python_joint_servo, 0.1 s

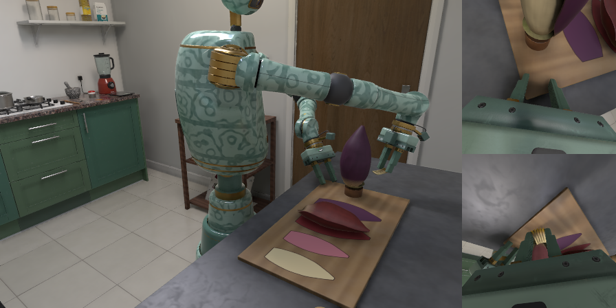R joints 82 -2 -100 27 -126 119 -39, 535 -122 99, -33 -17 -93, 47 -88 0, 25. L joints 62 20 -105 107 35 -55 68, 365 -70 27, 34 -55 -76, -85 -53 0, 40. Torso joints 415. Base. Camera 177 -1156 512, -14 93 -34, 99 13 -4
right.servo_j([1.430, -0.038, -1.754, 0.475, -2.198, 2.075, -0.673])
right.gripper.move(0.025)
left.servo_j([1.079, 0.347, -1.830, 1.863, 0.607, -0.961, 1.189])
left.gripper.move(0.040)
torso.move(0.415)
base.move(0.000, 0.000, 0.000)

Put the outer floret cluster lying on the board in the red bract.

right.servo_j([1.443, 0.027, -1.716, 0.502, -2.179, 2.072, -0.557])
right.gripper.move(0.023)
left.servo_j([1.078, 0.343, -1.834, 1.851, 0.615, -0.953, 1.185])
